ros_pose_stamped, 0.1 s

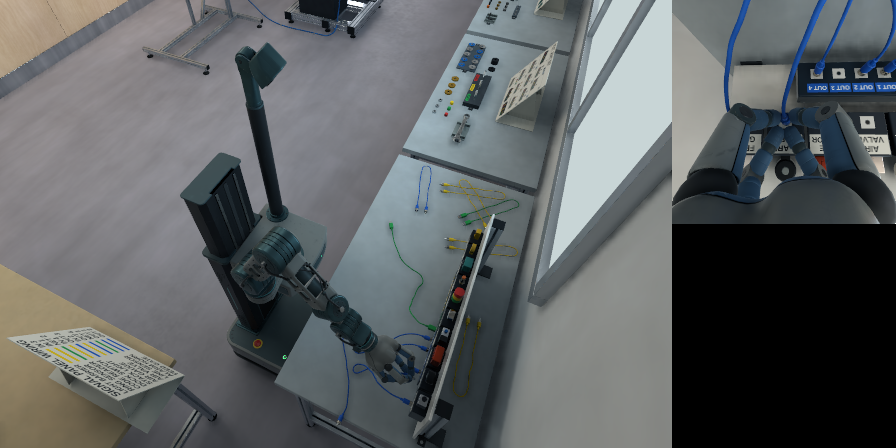R 619 -217 164, 78 -3 -62, 46 69 55, 11, tips 0 -18 157, 21 0 157, 0 12 154, -12 0 154. Base. Camera 589 -611 1385, -27 53 -81, 90 44 -1
pose: {position: {x: 0.6188, y: -0.2168, z: 0.1639}, orientation: {x: 0.358, y: 0.826, z: 0.159, w: 0.406}}
gripper: {position: 0.0105}
thumb: {thumb_x: 0.0000, thumb_y: -0.0176, thumb_z: 0.1571}
index: {index_x: 0.0214, index_y: 0.0000, index_z: 0.1571}
middle: {middle_x: 0.0000, middle_y: 0.0119, middle_z: 0.1541}
ring: {ring_x: -0.0122, ring_y: 0.0000, ring_z: 0.1541}
base: {forward: 0.0000, left: 0.0000, turn_left: 0.000}

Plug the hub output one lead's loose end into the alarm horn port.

pose: {position: {x: 0.6222, y: -0.2171, z: 0.1628}, orientation: {x: 0.365, y: 0.824, z: 0.154, w: 0.405}}
gripper: {position: 0.0000}
thumb: {thumb_x: 0.0000, thumb_y: -0.0031, thumb_z: 0.1491}
index: {index_x: -0.0006, index_y: 0.0010, index_z: 0.1456}
middle: {middle_x: 0.0000, middle_y: -0.0021, middle_z: 0.1456}
ring: {ring_x: 0.0019, ring_y: 0.0000, ring_z: 0.1456}
base: {forward: 0.0001, left: 0.0000, turn_left: 0.000}
